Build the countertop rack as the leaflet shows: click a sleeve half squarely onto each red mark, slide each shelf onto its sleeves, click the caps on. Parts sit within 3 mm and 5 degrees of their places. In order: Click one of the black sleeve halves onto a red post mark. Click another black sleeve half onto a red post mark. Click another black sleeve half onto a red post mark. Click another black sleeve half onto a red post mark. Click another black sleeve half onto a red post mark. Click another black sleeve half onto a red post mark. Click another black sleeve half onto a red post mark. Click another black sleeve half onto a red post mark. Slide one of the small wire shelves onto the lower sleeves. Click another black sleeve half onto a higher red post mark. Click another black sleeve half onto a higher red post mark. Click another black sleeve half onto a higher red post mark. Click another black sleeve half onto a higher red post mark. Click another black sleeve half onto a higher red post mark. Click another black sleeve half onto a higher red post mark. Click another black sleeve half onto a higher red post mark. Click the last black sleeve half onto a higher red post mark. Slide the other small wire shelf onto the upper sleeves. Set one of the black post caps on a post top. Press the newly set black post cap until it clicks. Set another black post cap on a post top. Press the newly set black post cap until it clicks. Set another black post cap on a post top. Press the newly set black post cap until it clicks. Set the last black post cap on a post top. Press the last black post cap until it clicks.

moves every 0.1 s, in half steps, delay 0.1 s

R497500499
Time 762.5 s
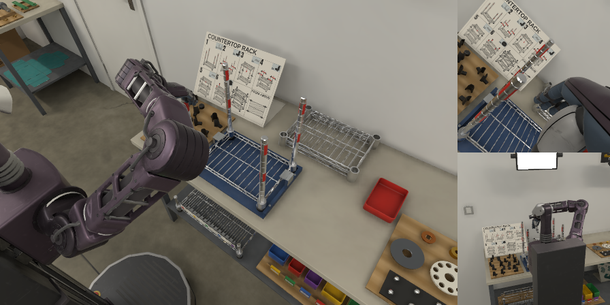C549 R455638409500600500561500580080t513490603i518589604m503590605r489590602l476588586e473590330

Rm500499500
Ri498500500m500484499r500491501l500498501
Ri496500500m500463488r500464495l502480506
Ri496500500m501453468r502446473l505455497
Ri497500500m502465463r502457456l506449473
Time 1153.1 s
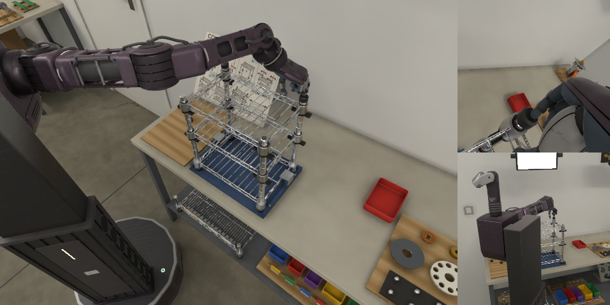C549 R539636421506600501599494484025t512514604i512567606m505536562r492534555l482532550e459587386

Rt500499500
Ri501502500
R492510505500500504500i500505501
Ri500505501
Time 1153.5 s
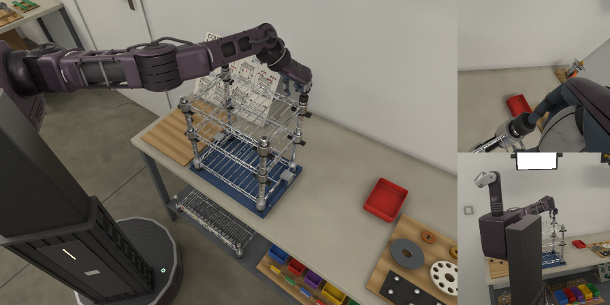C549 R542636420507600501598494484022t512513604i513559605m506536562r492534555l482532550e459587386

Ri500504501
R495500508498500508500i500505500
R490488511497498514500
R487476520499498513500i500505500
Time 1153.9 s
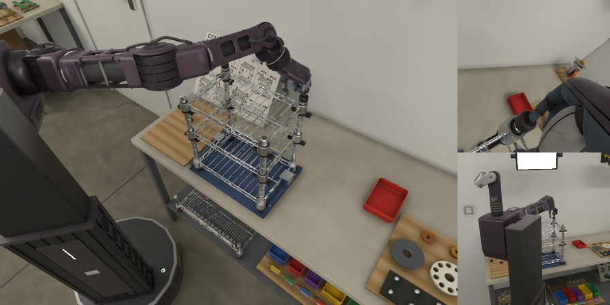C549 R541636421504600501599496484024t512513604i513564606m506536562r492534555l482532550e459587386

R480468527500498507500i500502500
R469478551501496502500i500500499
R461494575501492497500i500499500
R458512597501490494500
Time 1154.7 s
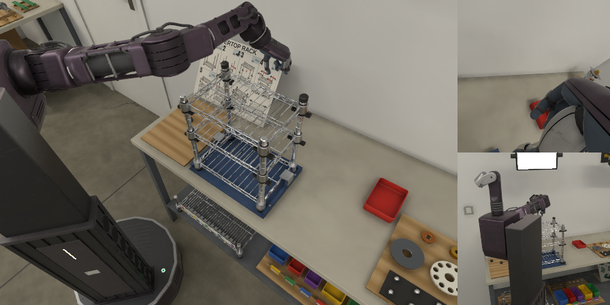C549 R528637451503600500600497492025t512513604i513565605m505536562r492534555l482532550e462586399

R468548604493496500500
R469556603489498502500
R473560601489498502500
R470564598489498505500
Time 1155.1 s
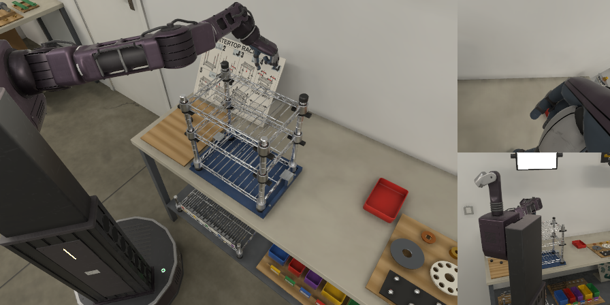C549 R523648472501600493600498494025t512513604i513565605m505536562r492534555l482533550e462594418

R467566593491498504500
R462570589491498504500
R456568583492496503500
R447570577492496503500
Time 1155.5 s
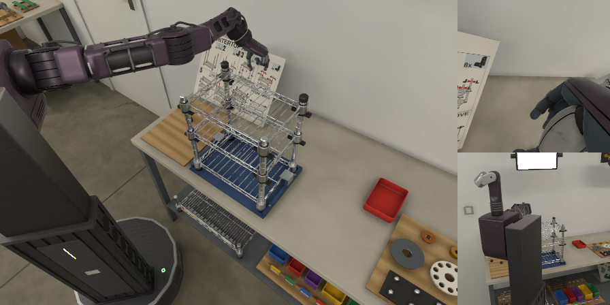C549 R517660488499599487600501496025t512513604i513565605m505536562r492534555l482532550e458603434

R441570571494494502500
R431568563498492501500
R423566557500490500500
R416562547503490498500
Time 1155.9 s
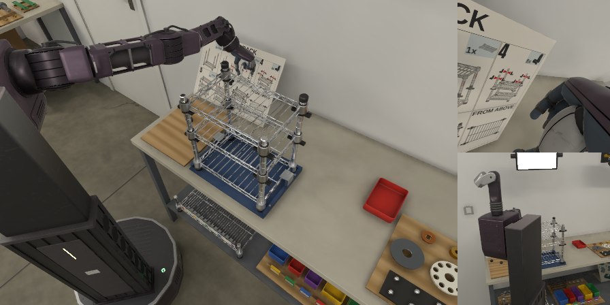C549 R505674502498599484600502500025t512513604i513565605m505536562r492534555l482533550e448613451

R407562544504488500500
R404556536506488498500e494516502
R399556532506486498500
R400552526509486499500
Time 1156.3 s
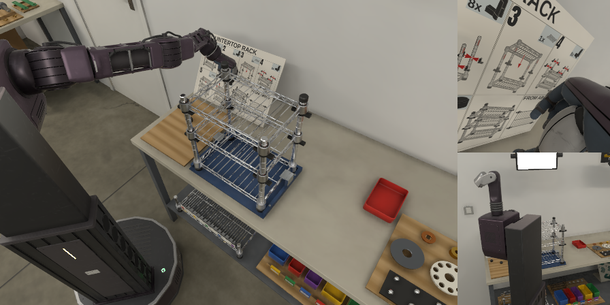C549 R487686511500599487600501508025t512513604i513565605m505536562r492534555l482532550e445618452

R398554523509484499500
R397554521509484499500
R396554520507484500500
R398554519508484502500
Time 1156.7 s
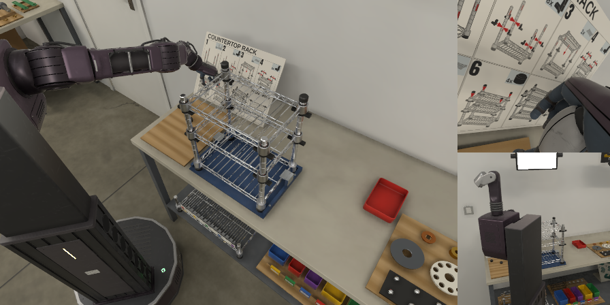C549 R464699516503600493598499521025t512513604i513565605m505536562r492534555l482532550e442624453

R399556518507484503500
R401558516507484503500e464532521
R403556515505486504500
R415548512505488504500
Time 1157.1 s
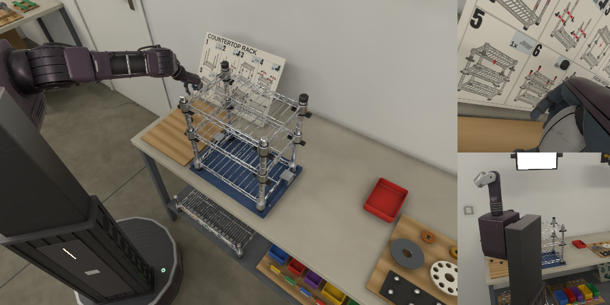C549 R447709520502600497595499530025t512513604i513565605m505536562r492534555l482532550e437629456

R434536505503490505500
R461520502
hold
R497500499
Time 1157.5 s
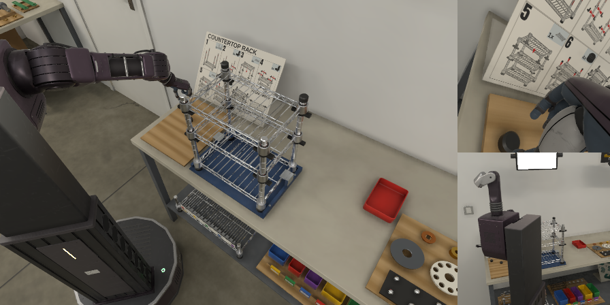C549 R435716521499600499594501535025t512513604i513565605m505536562r492534555l482532550e431634458

hold
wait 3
R502498496
hold
hold
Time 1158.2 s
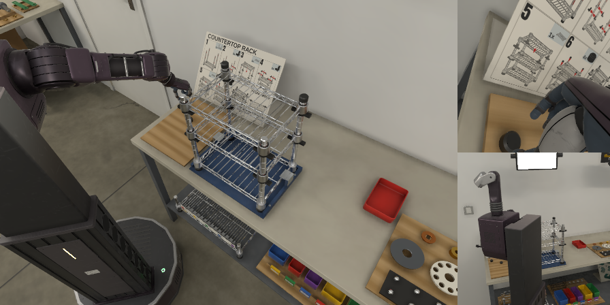C549 R436716521499600499594501535025t512513604i513565605m505536562r492534555l482532550e431634458

R498498497
hold
hold
R498520497
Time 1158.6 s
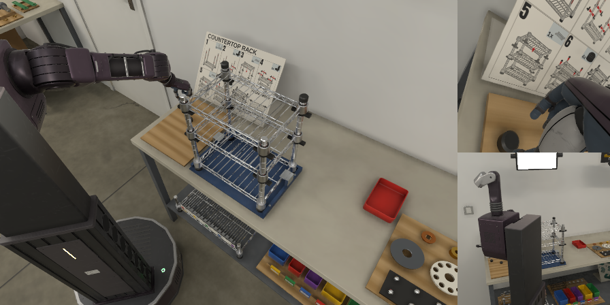C549 R436716521499600499594501535025t512513604i513565605m505536562r492534555l482532550e431634458

R500538496502498499500
R498548494
R498542494501500497500
R498530497
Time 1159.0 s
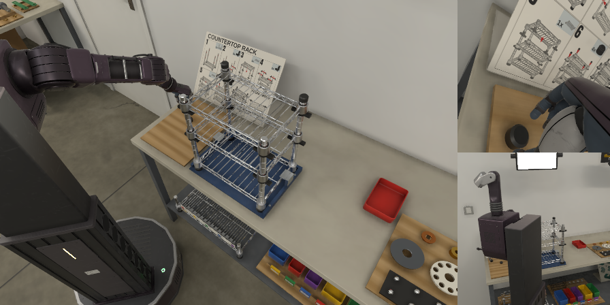C549 R436723520499600500593501536025t512513604i513565605m506536562r492534555l482532550e428638458

R499518498
R499508498
hold
hold
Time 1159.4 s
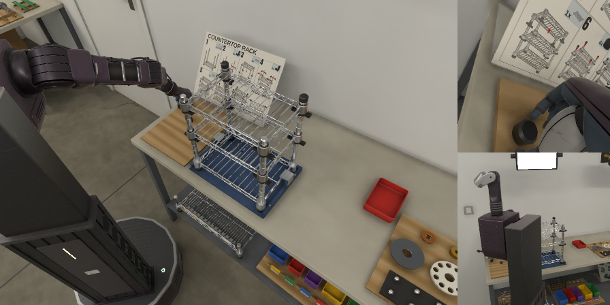C549 R436727520500600499593500536025t512513604i513565605m505536562r492534555l482532550e424641459

hold
Rt500505500i500495500
hold
Ri500495500
Rt500504500i500494500
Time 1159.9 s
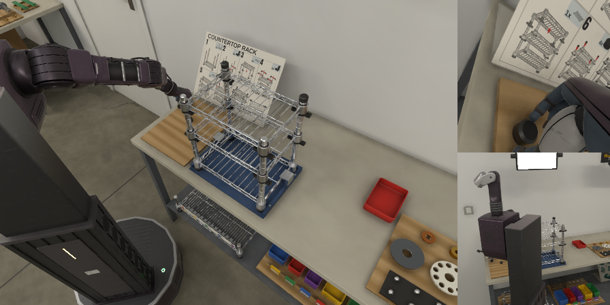C549 R436727520500600500593500536019t512517604i513561606m506536562r492534555l482532550e424641459

Ri500494500
Rt500504500i500494500
Rt500504500i500494500
Rt500503500i500496499
Rt501507498i501492497m500500498r500500498l500500498
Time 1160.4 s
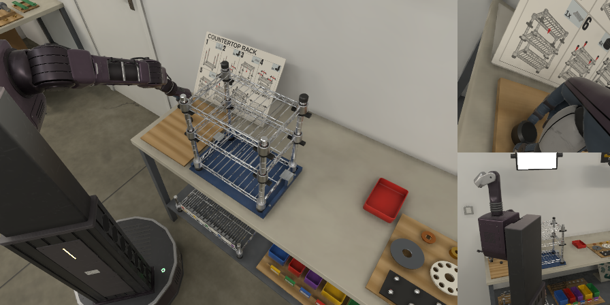C549 R436727520500600500593500536014t512519605i513556606m506536562r492534555l482532550e424641459

Rt501508498m500500497
Rt501511498i502490498r500500497l501500498
Ri501491498m500500497l501500498
Rm500500497r500500498
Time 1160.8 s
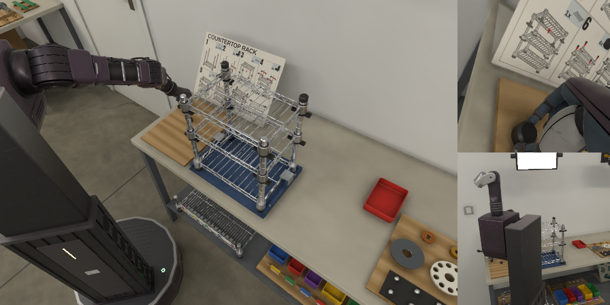C549 R436727520500600500593500536013t513520604i513555606m506537560r492534553l483533548e424641459

Rt500509498r500500498l500500498
Rm500500497r500500498l500500498
R499494498
R499470498m500500498r500500498l500501498
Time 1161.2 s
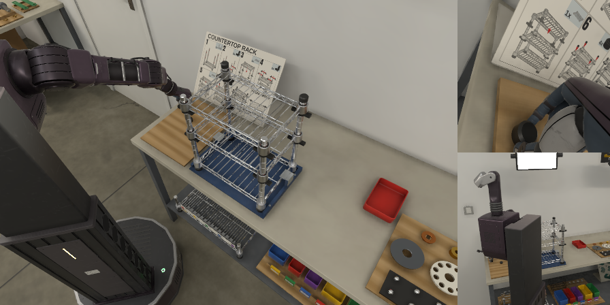C549 R436727520500600500593500536013t512520605i512555606m506537557r492534551l483533546e424641459

R501442497500498500500
R505426490500494500500m500501498r500501498
R510424479498488501500e565442479
R519418466494478502500
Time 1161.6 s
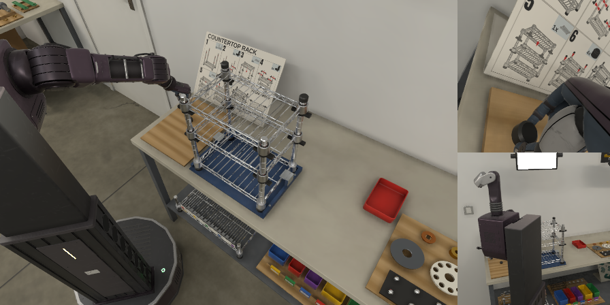C549 R437716519500600500592500538013t512520605i512555606m506537554r492535549l482534544e435632456

R526412452491468501500
R531406444489462502500r499501499l500501499
R532404443489460502500
R532402443491460504500
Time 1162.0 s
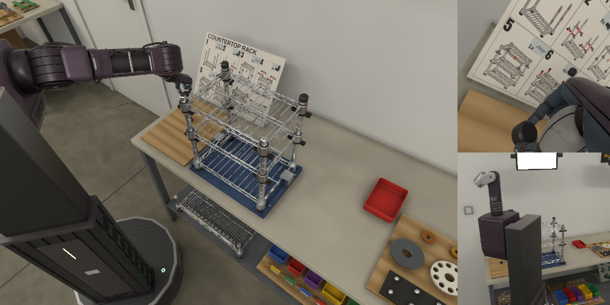C549 R442698510500600494582503557013t512520605i512555606m506538553r492535548l482534543e451617444

R531402442493460504500
R530404440493460504500
R531404442493460504500
R531404442496458505500
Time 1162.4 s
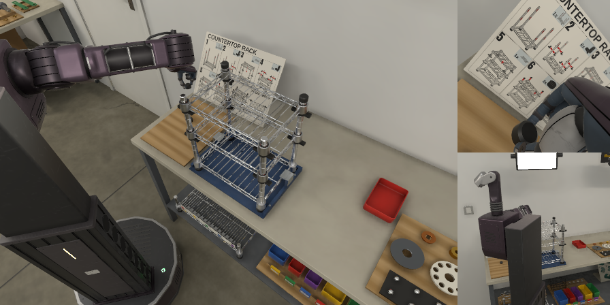C549 R448682500500600490566507575013t512520605i512555606m506538553r491536547l482535543e459604432

R530406443498458504500
R529406438498458504500e506428399
R529406438500460504500e497438400
R530408440500460504500
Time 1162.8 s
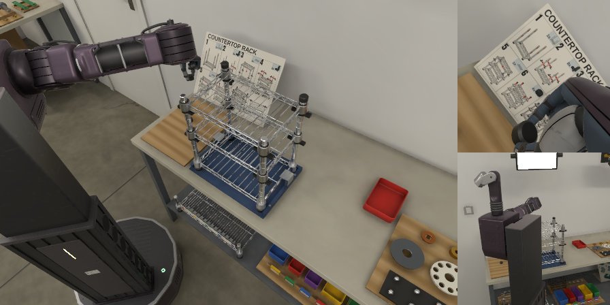C549 R454663488501599488542511590013t512520605i512555606m506538553r491536547l482535543e462589412

R529408441502460503500
R527410439504460502500
R526412440505460504500e475474414
R527412442506460501500e478500419
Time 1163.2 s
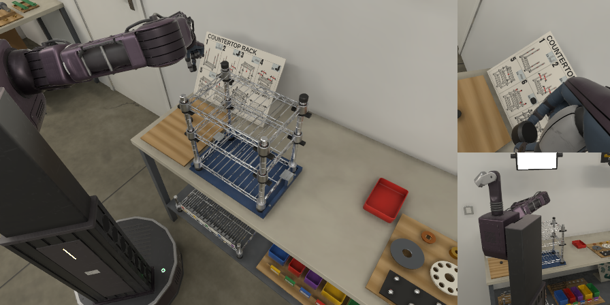C549 R460645475502599490516510598013t512520605i512555606m506538553r491536547l482535543e459577393

R525416443506460501500
R521428451504466502500
R514444462503472501500
R507468481500484500500
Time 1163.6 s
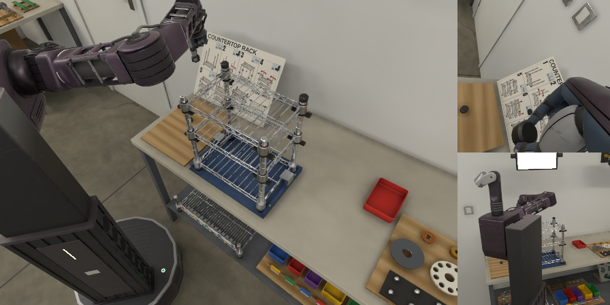C549 R466628464503600495490505599013t512520605i512555606m506538553r491536547l482535543e455578379

hold
hold
R497500502
R497500499500500500500
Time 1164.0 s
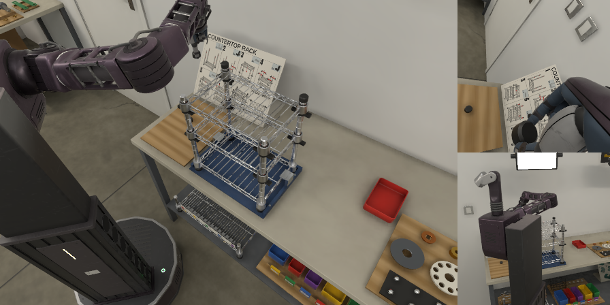C549 R467624462503600496483505598013t512520605i512555606m506538553r491536547l482535543e455580377

hold
hold
B497503500
B489513500
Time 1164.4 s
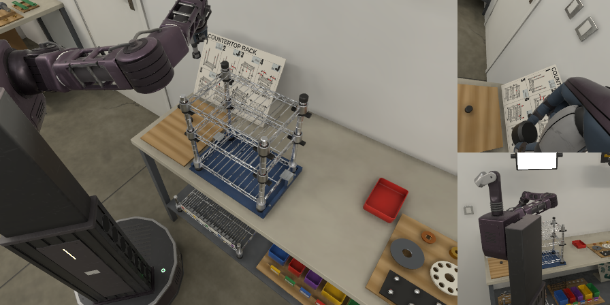C549 R467624461503600496483505598013t512520605i512555606m506538553r491536547l482535543e454580376

B479525500
B471535500
R488492489 B467538500
B469536499
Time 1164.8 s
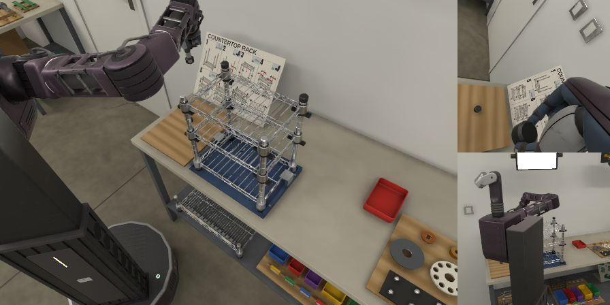C549 R460624453503600495483505598013t512520605i512555606m506538553r491536547l482535543e447579367

B476528499
B487516500
hold
hold
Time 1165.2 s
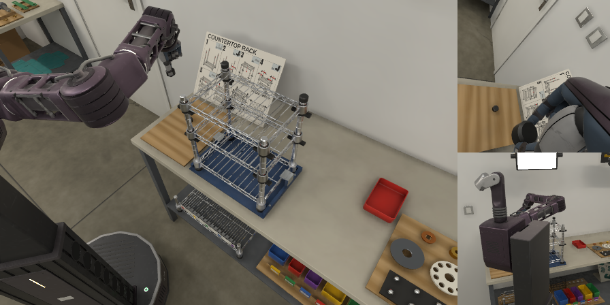C549 R449624438503600496483504598013t512520605i512555606m506538553r491536547l482535543e437580356

hold
hold
hold
hold
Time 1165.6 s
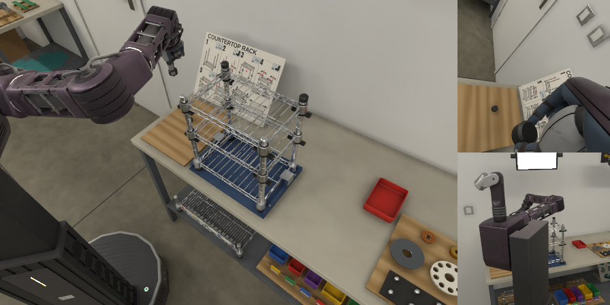C549 R450625440502600495483505598013t512520605i512555606m506538553r491536547l482535543e438580355

hold
hold
hold
hold
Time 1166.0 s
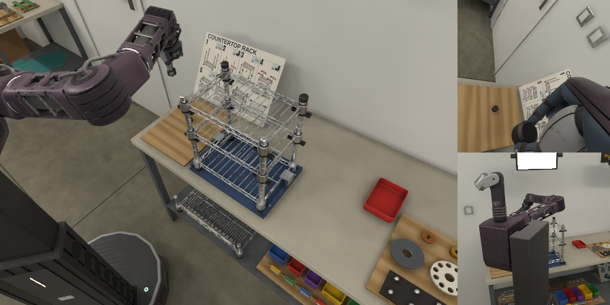C549 R450624440503600496483505598013t512520605i512555606m506538553r491536547l482535543e437580355

R496498498
R504502488501494502500
R514506474501486502500
R523510461504480502500
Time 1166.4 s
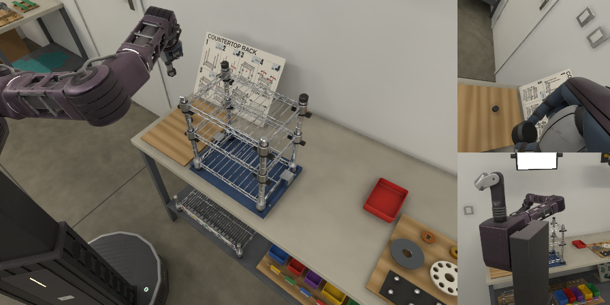C549 R450624439502600496482505598013t512520605i512555606m506538553r491536547l482535543e437580355

R526514455504478502500
R521514458505480504500
R514514467504484502500
R507508481
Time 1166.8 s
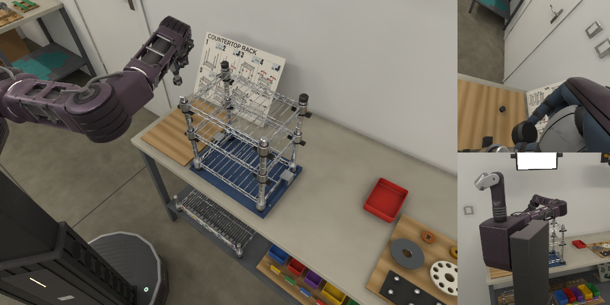C549 R456627430500600500467500594013t512520605i512555606m506538553r491536547l482535543e436588349

hold
hold
R498500504500500500500
hold
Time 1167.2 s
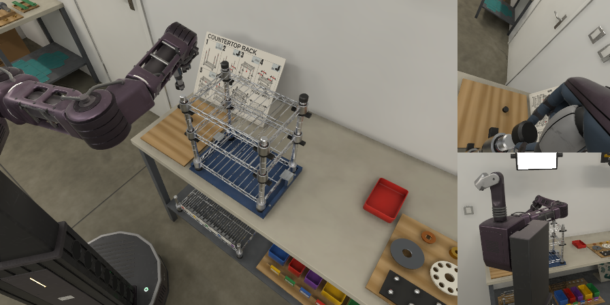C549 R457628428500600500465500594013t512520605i512555606m506538553r491536547l482535543e436588349

R497500502
hold
R497502502
R496516505
R497534507
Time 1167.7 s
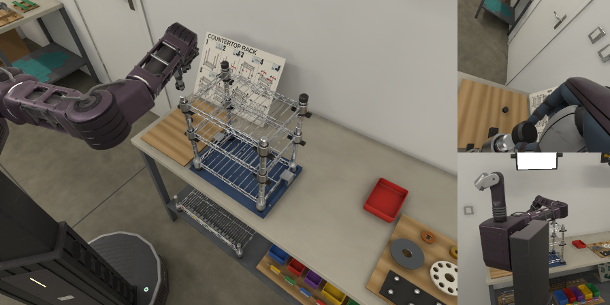C549 R457629428500600500465500594013t512520605i512555606m506538553r491536547l482535543e436588349

R497538507
R498532504
R497522502
R497518502
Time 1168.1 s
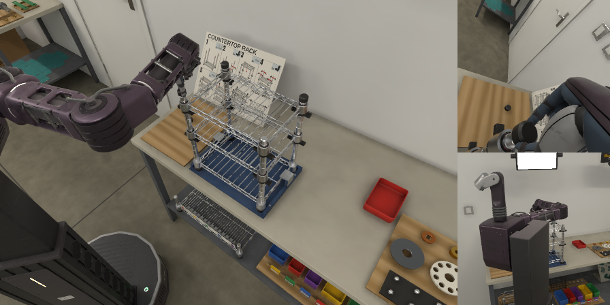C549 R457636429500600500465500594013t512520605i512555606m506538553r491536547l482535543e437591349

R498516501
R498516501
hold
R497504502
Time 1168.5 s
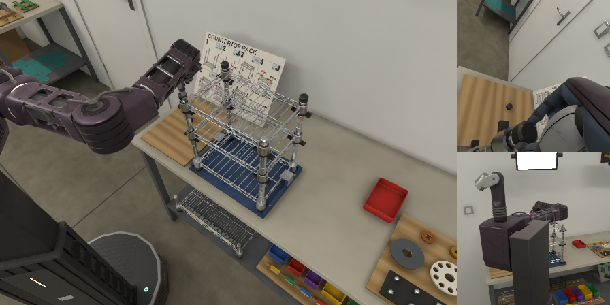C549 R457639429500600500465500594013t512520604i513555605m506538553r491536547l482535543e437592349

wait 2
Rt500505499i501495499
Rt501500500i500499500
Rt500498500i500502500
Rt500496500i500504500
Rt500493500i500510500m500500502r500500501l500500501
Rt500495500i500508500m500500505r500499504l501498502
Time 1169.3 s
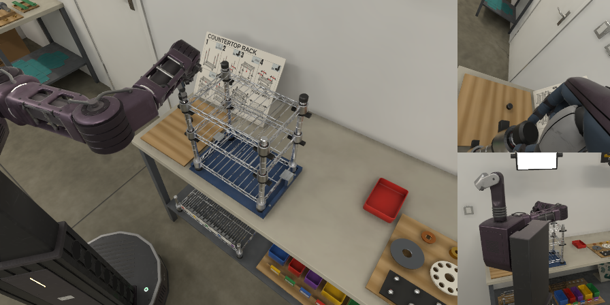C549 R457639429500600500465500594017t512518604i512557606m506538553r491536547l482535543e437592349

Rt500499500r500499503l500499504
Ri500501500m500500505r500498503l500499503
Rm499499504r500498503
Rm499499504l500500501
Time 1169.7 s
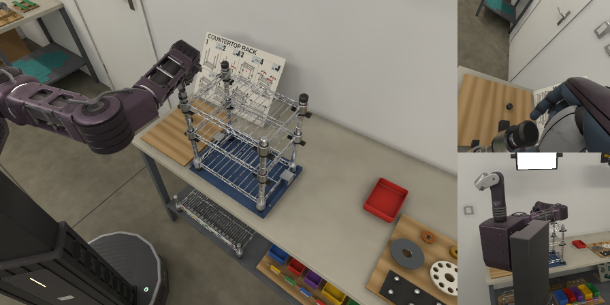C549 R457639429500600500465500594024t512514604i512565606m506537558r491534551l482533546e437592349

Rr500500502l501500501
Rm500500501l501500501
Rr500500501l500500501
Rr500500501l500500501
Rr500500501l500500501
R495500503l500500501
R496500505r500501501l500500501
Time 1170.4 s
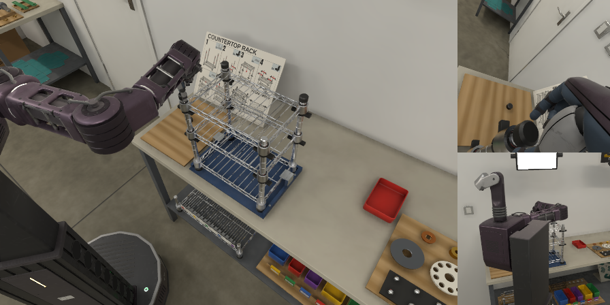C549 R457639429500600500465500594023t512515604i513565606m505536562r491533555l482533549e437592349

R496500505
Rl501500501
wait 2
R497490499
R498480497
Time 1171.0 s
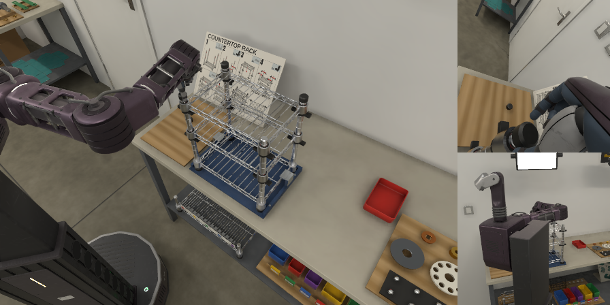C549 R457639429500600500465500594023t512515604i513565606m505536562r492534556l482533550e437592350

R501474490
R503476486
R506484477
R508494471
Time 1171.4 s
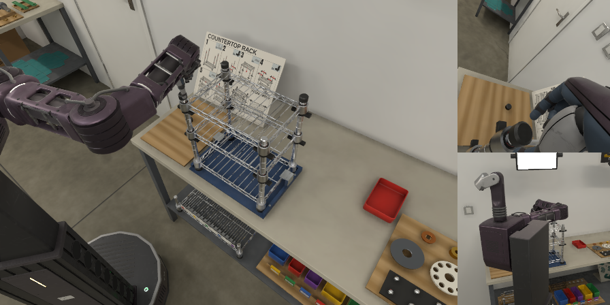C549 R457635427500600500465500594023t512515604i513565606m505536562r492534556l482533550e436591348

R506504477
R502514489
R499522498
R498526501
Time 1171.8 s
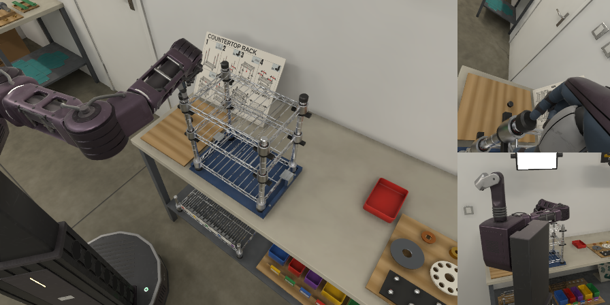C549 R459635423500600501465499594023t512515604i513565606m505536562r492534556l482533550e435592346

R498534501
R500540500i501500500
R503540501
R503502505498500501500
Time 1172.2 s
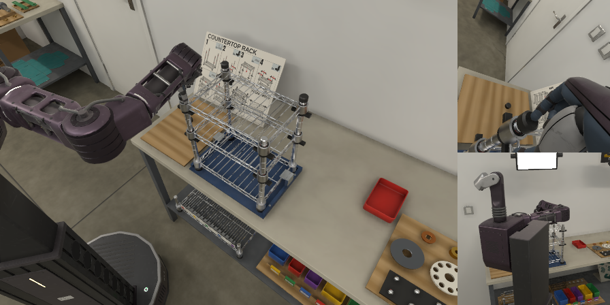C549 R458636423500600505465496594023t512515604i512564604m505536562r492534556l482533550e435594345

R503500505497500499500i502500503
R502502506
Ri500501501
hold
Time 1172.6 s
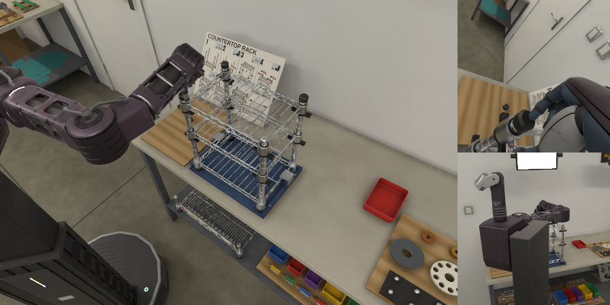C549 R459636423499600505465495594023t512515604i514564606m505537562r492534556l482533550e434594345

R497504502
R497502502i500501500
R497500502
R497498502t500499500i499502500
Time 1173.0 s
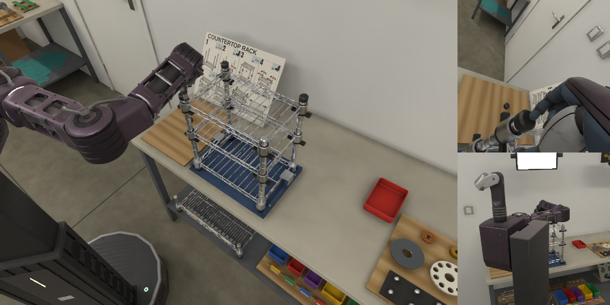C549 R459636423500600504465496594023t512515604i513564606m505537562r492534556l482533550e434594345

R496484500494500499500i499503500
R492468503492500498500
R480464513491506497500i500500499
R468470528492512495500i500499500
